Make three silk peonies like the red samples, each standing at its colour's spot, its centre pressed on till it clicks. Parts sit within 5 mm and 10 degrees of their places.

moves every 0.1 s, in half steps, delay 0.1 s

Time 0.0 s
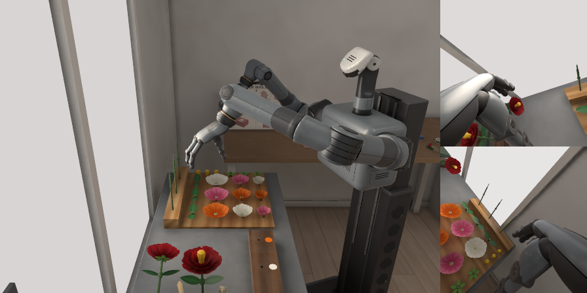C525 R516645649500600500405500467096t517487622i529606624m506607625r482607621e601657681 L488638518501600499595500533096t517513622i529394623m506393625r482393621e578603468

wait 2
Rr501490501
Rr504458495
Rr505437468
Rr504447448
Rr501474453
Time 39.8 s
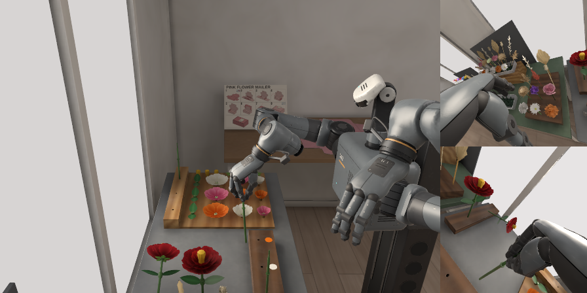C525 R521660493500600501403500475000t516538623i524550625m506552624r487541561e544632588 L568612399500600500580500560096t517513622i529394623m506393625r482393621e649626403

R545498433
R537498447
R527500462
R518502477
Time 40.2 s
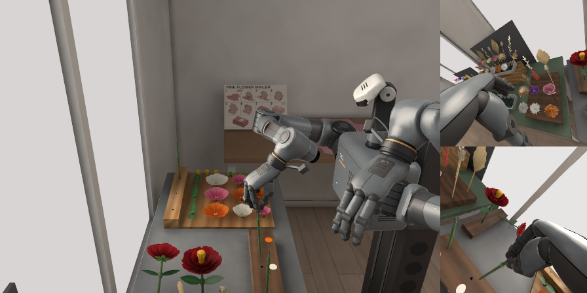C525 R529660481500600501403500475000t516538623i524550625m506552624r487541561e543629578 L568612399500600500580500560096t517513622i529394623m506393625r482393621e649626403

R510506489
R504508497
R500510500
R500512500
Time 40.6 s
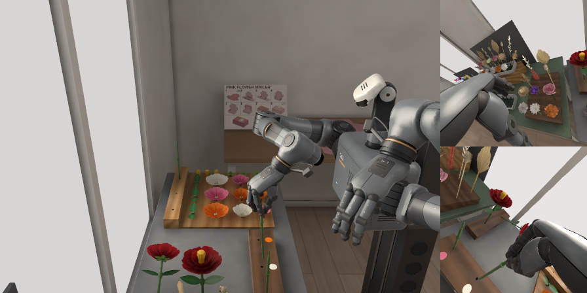C525 R530662479500600501403500475000t516538623i524550625m506552624r487541561e543629575 L568612399500600500580500560096t517513622i529394623m506393625r482393621e649626403

R500512500
R500512500
R500510500
R502508501
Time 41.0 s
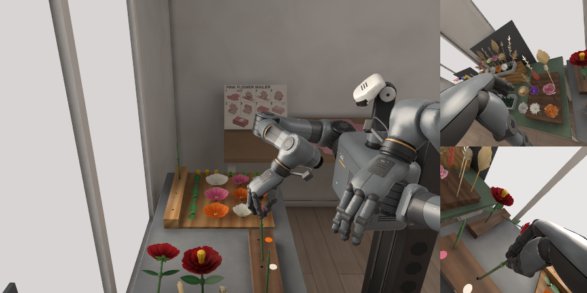C525 R530664479500600501403500475000t516538623i524550625m506552624r487541561e543630575 L568612399500600500580500560096t517513622i529394623m506393625r482393621e649626403

hold
R499502502
hold
hold
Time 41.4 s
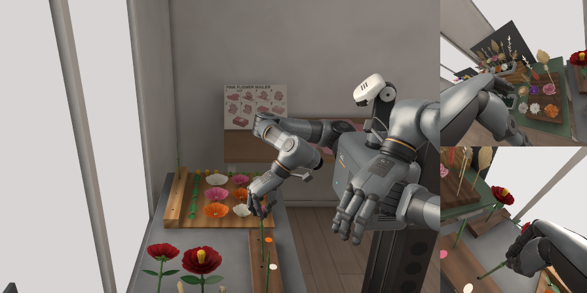C525 R530665479500600501403500475000t516538623i524550625m506552624r487541561e543631575 L568612399500600500580500560096t517513622i529394623m506393625r482393621e649626403

R504502500498500504500
R511504501497500505500
R514508502497500507500
R514508502496500509500
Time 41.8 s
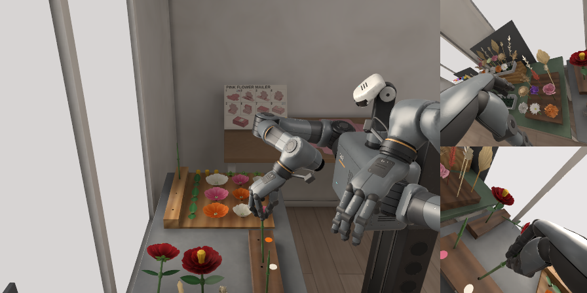C525 R532666479496600499403496475000t516538623i524550625m506552624r487541561e542632576 L568612399500600500580500560096t517513622i529394623m506393625r482393621e649626403

R510508503
R504508502498500504500
R499510502
R499510502
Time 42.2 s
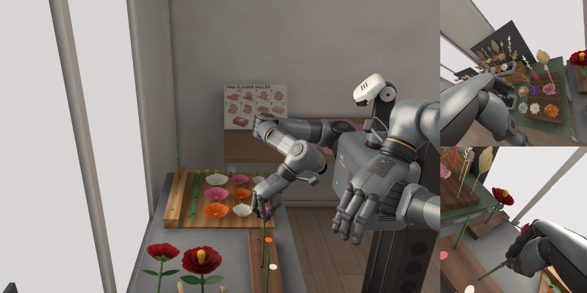C525 R533668479493600498404492475000t516538623i524550625m506552624r487541561e542633577 L568612399500600500580500560096t517513622i529394623m506393625r482393621e649626403

R497508501
R497508501
R497508501
R500506500
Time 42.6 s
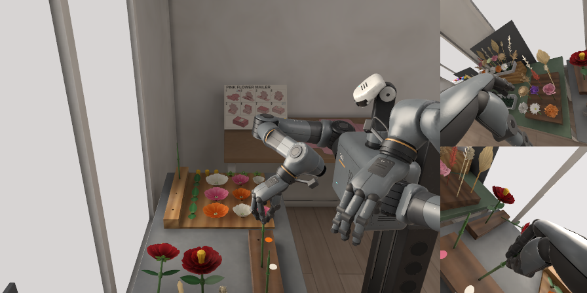C525 R532670480493600498404493475000t516538623i524550625m506552624r487541561e542634577 L568612399500600500580500560096t517513622i529394623m506393625r482393621e649626403

R500504500
hold
hold
hold
R502506501
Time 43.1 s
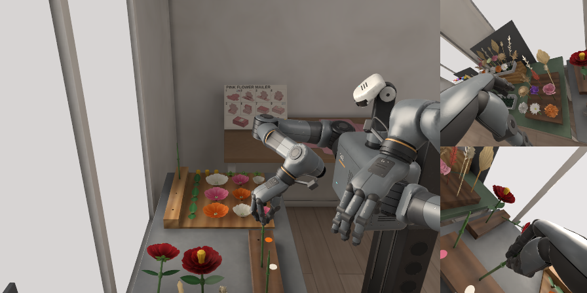C525 R532670480493600498404493475000t516538623i524550625m506552624r487541561e542634577 L568612399500600500580500560096t517513622i529394623m506393625r482393621e649626403

R502514501
R502522501
R500526500e500504500
R500528500
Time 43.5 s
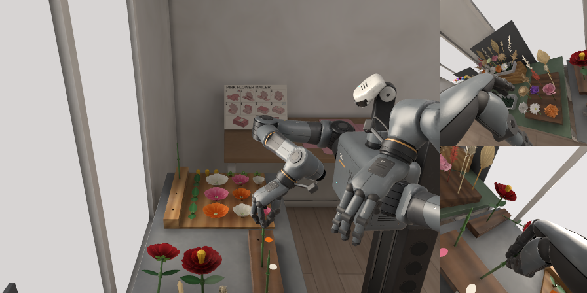C525 R533674480493600498404493475000t516538623i524550625m506552624r487541561e542635577 L568612399500600500580500560096t517513622i529394623m506393625r482393621e649626403

R500528500
R502524501
R500516500t501504499
R500508500t501500500i500502500m500502500r500500501
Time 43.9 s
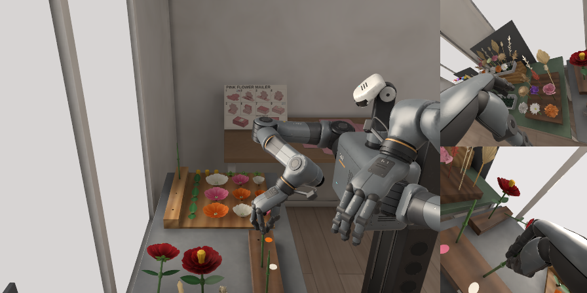C525 R533679480493600498404493475000t516538623i524550625m506552624r487541561e542637577 L568612399500600500580500560096t517513622i529394623m506393625r482393621e649626403

Rt500493500i501511500m500510500r500499504
Rt500488500i501515500m500514500r500499505
Rt500488500i502516500m500514500r500499505
Ri501511500r500500503
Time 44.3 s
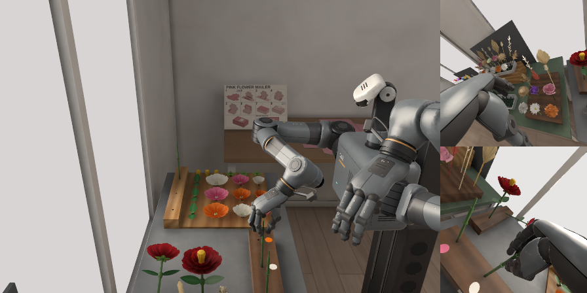C525 R533680480493600498404493475019t517529623i525563625m506565624r487540565e542638577 L568612399500600500580500560096t517513622i529394623m506393625r482393621e649626403

Ri500505500
Rm500501500
hold
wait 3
R500486500
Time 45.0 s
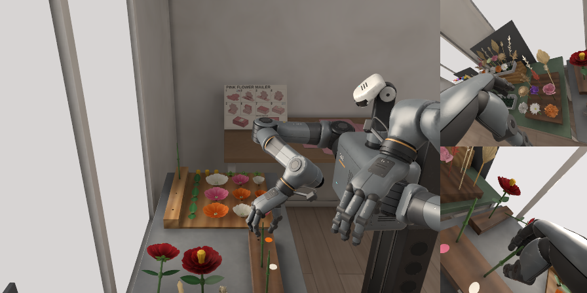C525 R533680480493600498404493475027t517525623i525568625m506569624r487540567e542637577 L568612399500600500580500560096t517513622i529394623m506393625r482393621e649626403

R500470500
R500450500
R498436504t500499500i500501500
R491434518501502498500
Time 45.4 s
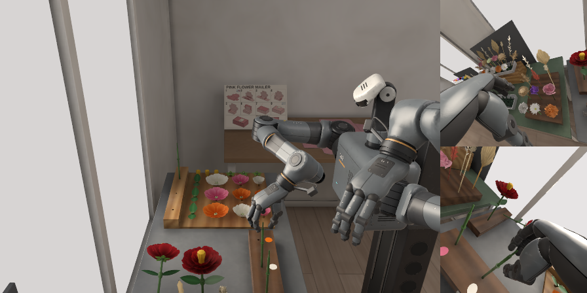C525 R533674479493600498404493475027t517525623i525568625m506569624r487540567e542635577 L568612399500600500580500560096t517513622i529394623m506393625r482393621e649626403

R480442537e507472532
R465462563501504498500
R452478586500506500500
R446492598501506498500
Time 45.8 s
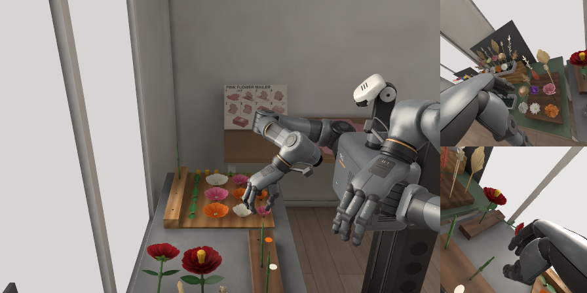C525 R528662487494600498403494476028t517525623i526569625m506569624r487540567e543630584 L568612399500600500580500560096t517513622i529394623m506393625r482393621e649626403

R445498600501504498500
R446500598501504498500e533506589
R447500597501506498500
R446500598501506498500
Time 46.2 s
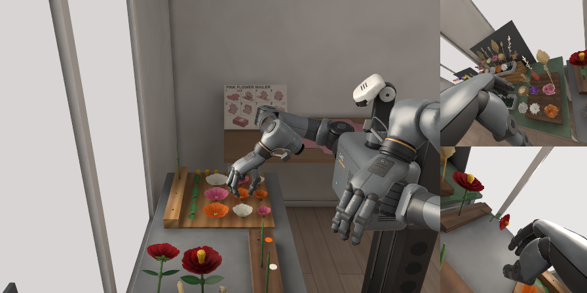C525 R515661511495600498402495481028t517525623i526569625m506569624r487540567e551633608 L568612399500600500580500560096t517513622i529394623m506393625r482393621e649626403

R447502597503506499500
R444500597503506499500
R444500597501506498500
R446500598500506500500
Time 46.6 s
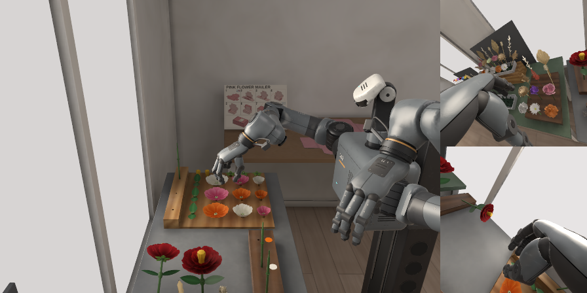C525 R503661531497600500401497485028t517525623i526569625m506569624r487540567e559635622 L568612399500600500580500560096t517513622i529394623m506393625r482393621e649626403

R446500598500506500500e546494547
R447500597501506498500
R446500598501506498500
R447500597501506498500
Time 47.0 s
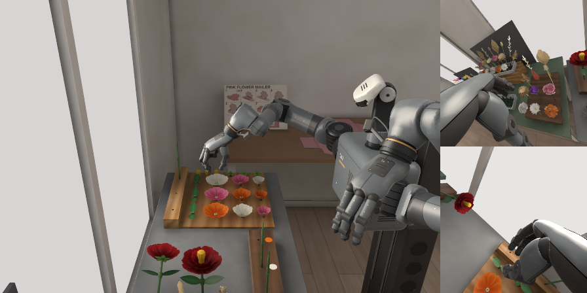C525 R493661550498600500401498488028t517525623i526569625m506569624r487540567e567634629 L568612399500600500580500560096t517513622i529394623m506393625r482393621e649626403

R447500597
R446498598502506501500
R446500598502506501500
R445500596501506498500e510498507
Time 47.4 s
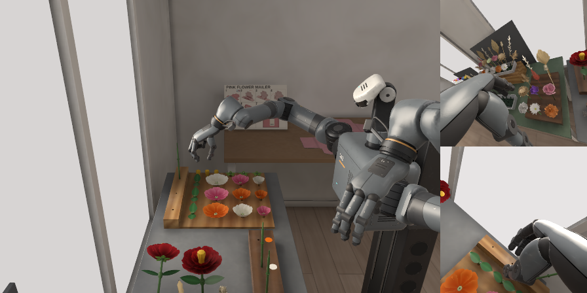C525 R481661571499600500400499492028t517525623i526569625m506569624r487540567e572635634 L568612399500600500580500560096t517513622i529394623m506393625r482393621e649626403

R444500597501506498500e502496501
R447500597500506500500e496502498
R446502598500506500500e492504494
R447500597502506501500
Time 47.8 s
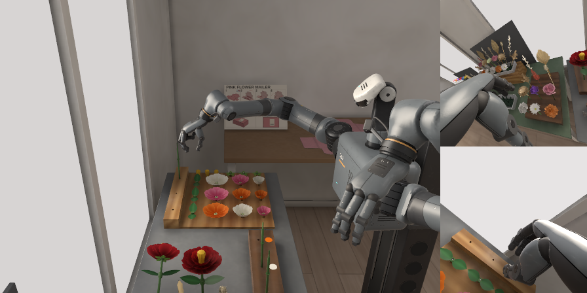C525 R468661594500600500400500497028t517525623i526569625m506569624r487540567e572635634 L568612399500600500580500560096t517513622i529394623m506393625r482393621e649626403

R447498597503504499500
R450498589
R456500579500502500500
R463500567
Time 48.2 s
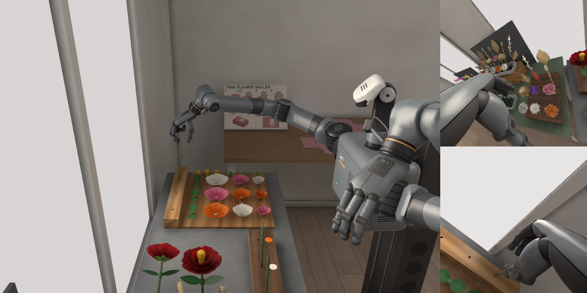C525 R458661612501600501400501499028t517525623i526569625m506569624r487540567e568635630 L568612399500600500580500560096t517513622i529394623m506393625r482393621e649626403

R471500551502502501500
R480500533
R489498519
R496498509
